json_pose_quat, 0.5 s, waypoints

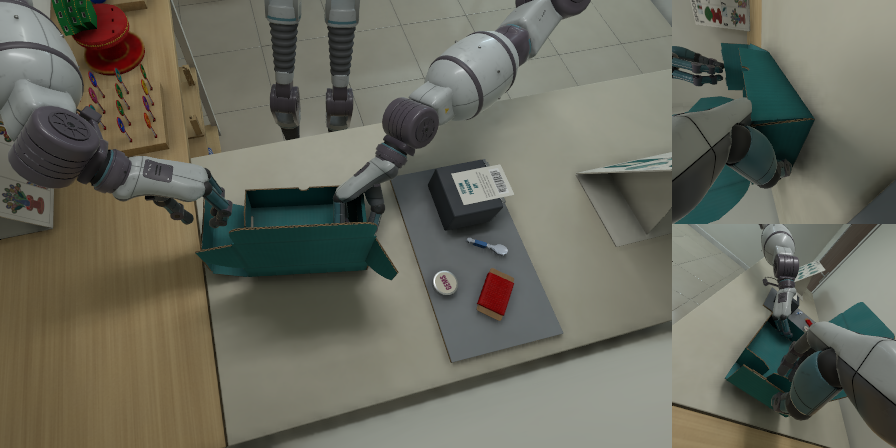R 733 -156 959, 12 10 -99, -12 99 9, 30, tips 21 31 153, 30 82 155, 6 82 154. L 716 152 845, 76 19 -63, -19 98 6, 3, tips 19 -46 152, 28 -70 153, 5 -70 153. Base. Camera 1036 75 1633, -40 2 -92, -4 100 4
{"right": {"position": [0.733, -0.156, 0.959], "rotation": [0.063, -0.058, 0.995, 0.047], "gripper": 0.030, "thumb": [0.021, 0.031, 0.153], "index": [0.030, 0.082, 0.155], "middle": [0.006, 0.082, 0.154]}, "left": {"position": [0.716, 0.152, 0.845], "rotation": [0.426, -0.073, 0.899, 0.069], "gripper": 0.003, "thumb": [0.019, -0.046, 0.152], "index": [0.028, -0.070, 0.153], "middle": [0.005, -0.070, 0.153]}, "base": [0.000, 0.000, 0.000]}

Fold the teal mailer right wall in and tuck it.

{"right": {"position": [0.740, -0.221, 0.945], "rotation": [0.073, -0.041, 0.976, 0.200], "gripper": 0.042, "thumb": [0.021, 0.025, 0.153], "index": [0.030, 0.088, 0.154], "middle": [0.006, 0.088, 0.154]}, "left": {"position": [0.716, 0.153, 0.837], "rotation": [0.434, -0.070, 0.896, 0.070], "gripper": 0.000, "thumb": [0.025, -0.073, 0.141], "index": [0.029, -0.054, 0.147], "middle": [0.006, -0.062, 0.150]}}
